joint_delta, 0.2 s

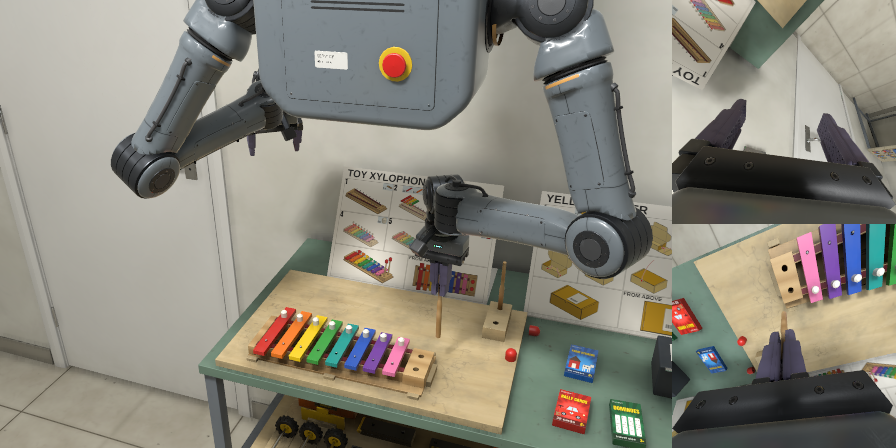R joints -17 25 -59 116 34 -86 34, 164 -82 206, 0 -1 -100, 12 99 -1, 7. L joints -26 30 -6 138 32 -90 26, 347 365 394, 39 27 -88, -57 82 0, 94. Torso joints 736. Base. Camera -971 -314 944, 83 33 -46, 36 -93 -3

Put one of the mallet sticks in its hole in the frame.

R524499423474523516560493 L500499501500500500498500 B500500500
